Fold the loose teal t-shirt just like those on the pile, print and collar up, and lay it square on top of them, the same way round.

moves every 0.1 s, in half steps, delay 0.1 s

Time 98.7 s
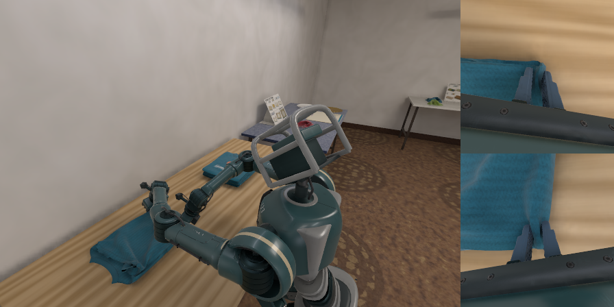C525 R444687448458590514534501594013e519621492 L402687477464587533567500574013e450628390

hold
hold
R500510502502500498494 L496506500498500500495
R500510502502500498494
L498510500
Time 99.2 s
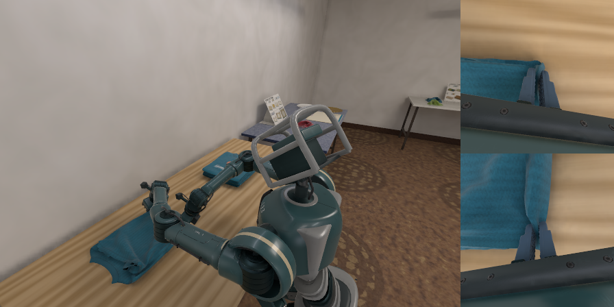C525 R444687448458590514534501594008e519620492 L402687477464587533567500574008e450628390

hold
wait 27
R500504502 L498504498
R502496504 L496496496
R502486504 L496486496
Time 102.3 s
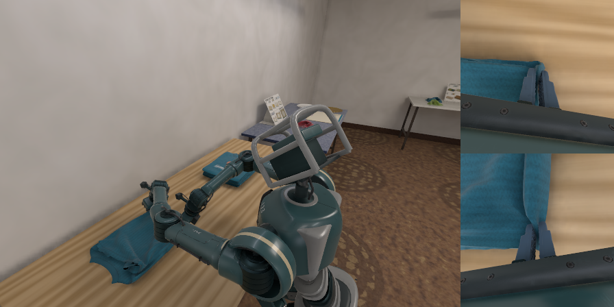C525 R444686448458590515534500594007e519620492 L401686477464587533567500574007e450628390

R502476504e504480502 L498476498
R504468504e506478505 L498468498
R504466504e506480505 L498464498
R503464506502502500500e508476505 L500462500504500500500
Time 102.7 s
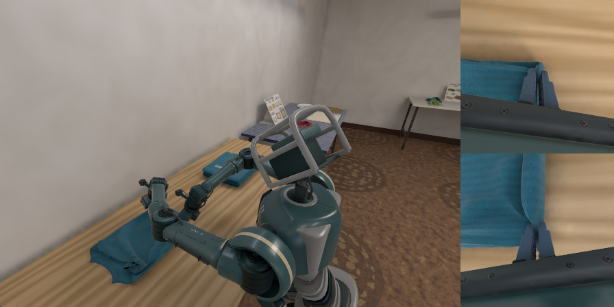C525 R445682449459590515534500594006e520617492 L401682476464587532567500574007e449625389

R505458509504502502500 L504460504506500501500
R507454509506502503500 L505454509506500499500
R509450511508502503500 L509450513508500499500
R511450515508502503500 L509450513508500501500
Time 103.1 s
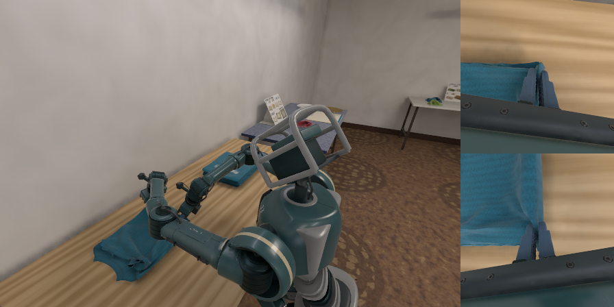C525 R446673451458589518535498594006e522611493 L402673477464586535567497574007e448621387

R513448515508502501500 L510448517508500501500
R514450517508502501500 L514450519508500501500
R514454517508502503500 L514452519508500501500
R514458519508502503500 L514458519508500501500
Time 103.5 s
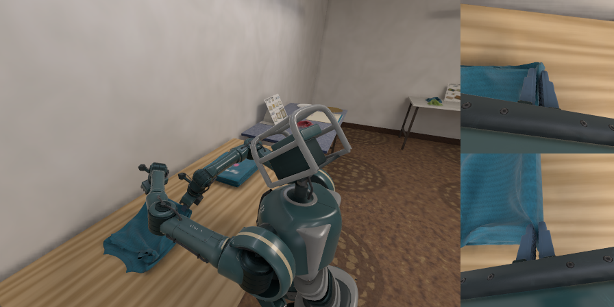C525 R449662454457587524536493593006e525605494 L404661480464584541567493574007e448616387

R514460519508502503500 L514460521510500501500
R516464522508502503500 L516464524510500499500
R518464524508502503500 L516464526510500499500
R518466526510502503500 L517466528510500501500
